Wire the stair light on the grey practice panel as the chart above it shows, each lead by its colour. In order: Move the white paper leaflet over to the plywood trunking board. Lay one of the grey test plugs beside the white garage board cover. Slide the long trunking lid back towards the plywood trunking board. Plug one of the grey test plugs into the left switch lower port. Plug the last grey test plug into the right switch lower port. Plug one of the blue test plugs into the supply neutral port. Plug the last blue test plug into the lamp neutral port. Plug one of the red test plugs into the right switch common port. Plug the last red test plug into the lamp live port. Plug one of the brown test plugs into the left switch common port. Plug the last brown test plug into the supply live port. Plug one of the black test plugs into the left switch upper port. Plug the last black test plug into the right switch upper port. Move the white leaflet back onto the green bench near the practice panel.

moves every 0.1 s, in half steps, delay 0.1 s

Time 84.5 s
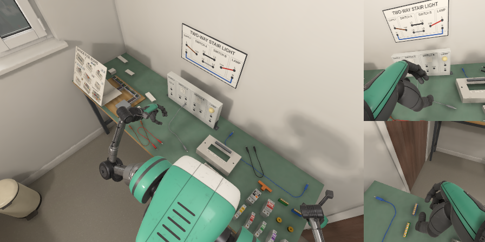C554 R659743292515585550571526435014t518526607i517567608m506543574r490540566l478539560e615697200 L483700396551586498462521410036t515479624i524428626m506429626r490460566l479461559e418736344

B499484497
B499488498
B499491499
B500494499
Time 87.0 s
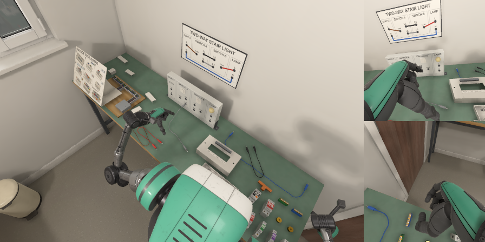C554 R664743285515585550571526434014t518526607i517567608m506543574r490540566l478539560e619697195 L490702392551586496460520410071t515512623i515396624m506456574r490460566l479461559e423737339

L522576519497516503500t500489501i500516498
L525588524495520505500t500486500i500513494
L528598528493524506500t500489497i500511487
L529604529493526506500t500491493i501511485
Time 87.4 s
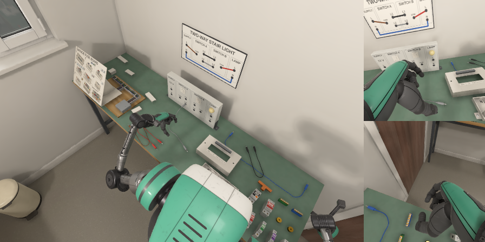C554 R664743285515585550571526434014t518526607i517567608m506543574r490540566l478539560e619697195 L494717395548587488449516415048t515498624i515414620m506456574r490460566l479461559e425741335

L531606529496528507500t501489486i502510490e499500496
L530604527496530507500t501490485i502510495
L530604527496530509500t501489489i501506499
L531604529496530509500t501489496i501505500
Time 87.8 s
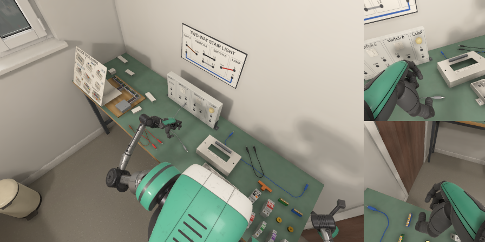C554 R664743285515585550571526434014t518526607i517567608m506543574r490540566l478539560e619697195 L501743402538589473429508430026t516483608i517429608m506456574r490460566l479461559e425741336

L531604529496528509500i500504500
L530602527496526507500t500499499i500502499
L527596524498522507500t499503500i500502500
L522588519500518506500t500499500
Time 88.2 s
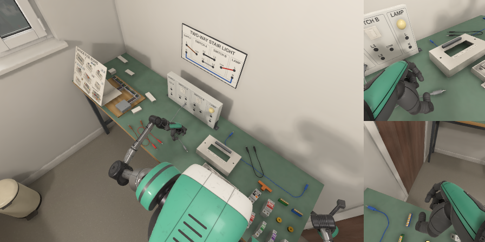C554 R664743285515585550571526434014t518526607i517567608m506543574r490540566l478539560e619697195 L507765407526589463416502445019t517478606i517432607m506456574r490460566l479461559e428739344

L514570513501512504500t500496500
L508548508t501495500
L503524503t500497499i500504499
Lt500499500i500500499
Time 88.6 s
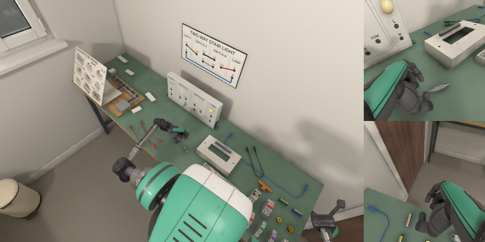C554 R664743285515585550571526434014t518526607i517567608m506543574r490540566l478539560e619697195 L509776409522590462414500450014t517474606i517434608m506456574r490460566l479461559e431741347

L500500500500500500500i500499500
hold
hold
L509514481501502502500e494500493
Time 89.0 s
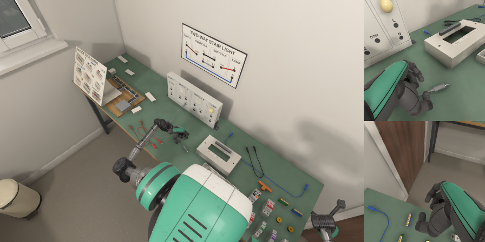C554 R664743285515585550571526434014t518526607i517567608m506543574r490540566l478539560e619697195 L509776409522590462413500450014t517473607i517433608m506456574r490460566l479461559e431741347

L517528464501504502500e493504483
L517534464500504500500e497510480
L512534476
L505532486500502500500
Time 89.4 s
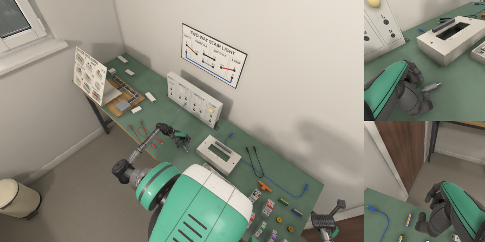C554 R664743285515585550571526434014t518526607i517567608m506543574r490540566l478539560e619697195 L512783402521590461412500452014t517473607i517433608m506456574r490460566l479461559e431742344

L501522496
hold
hold
L500500500
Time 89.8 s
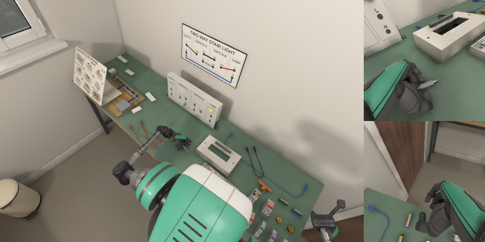C554 R664743285515585550571526434014t518526607i517567608m506543574r490540566l478539560e619697195 L513786402521590461412500452014t517473607i517433608m506456574r490460566l479461559e431743343

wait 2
L500504500
L500508500
L500510500
L500498500
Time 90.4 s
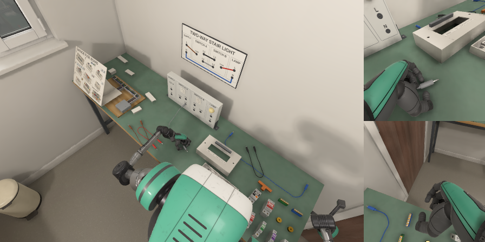C554 R664743285515585550571526434014t518526607i517567608m506543574r490540566l478539560e619697195 L513786402521590462412500452014t517473606i517433607m506456574r490460566l479461559e431743343

hold
hold
hold
hold
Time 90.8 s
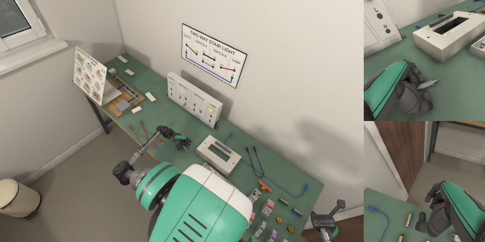C554 R664743285515585550571526434014t518526607i517567608m506543574r490540566l478539560e619697195 L513786402521590461412500452014t517473606i517433608m506456574r490460566l479461559e431743343

hold
L500500500t500495500i500505500
hold
Li501505500
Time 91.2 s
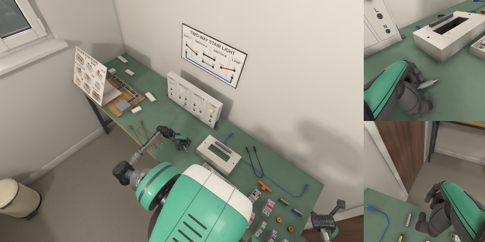C554 R664743285515585550571526434014t518526607i517567608m506543574r490540566l478539560e619697195 L513786402521590461412500452010t517471607i517435608m506456574r490460566l479461559e431743343

Li500505500
Lt500499500i500505500
Lt500498500i500505500
Lt501497500i501505500
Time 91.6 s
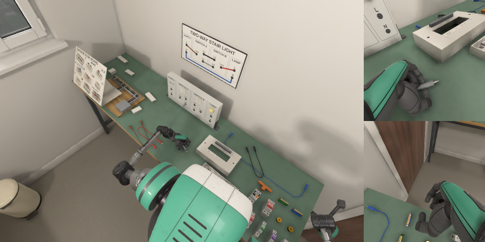C554 R664743285515585550571526434014t518526607i517567608m506543574r490540566l478539560e619697195 L513786402521590461412500452005t517468607i518441608m506456574r490460566l479461559e431743343

Lt501496500i501505500
Lt500501499i500501499
Lt500497497i500504497m500500499r500500499l500500499
Lt501492496i502508495m500500497r500500497l500500497
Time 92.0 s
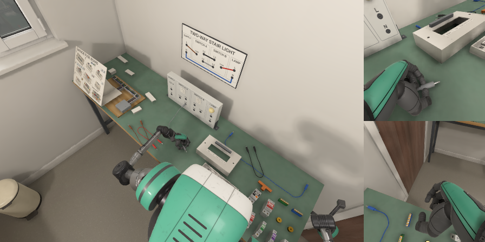C554 R664743285515585550571526434014t518526607i517567608m506543574r490540566l478539560e619697195 L513786402521590461412500452003t518467607i519443608m506456574r490460566l479461559e431743343

Lt501489495i502509494l501500497
L500496500m500500497r500500497
L500492500t501489495i501510495m500500497r500500497l501499498
L500484500m500500497l501499498
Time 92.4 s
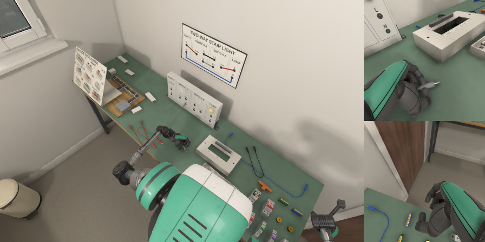C554 R664743285515585550571526434014t518526607i517567608m506543574r490540566l478539560e619697195 L513786402521590462412500452000t518466606i519444607m506456570r490460562l479461556e431743343

L500474500m500500497r500500497l500500498
L500466500i502510494m500500497l500500498
L500464500m500500497r500499497l500500498
L499472498
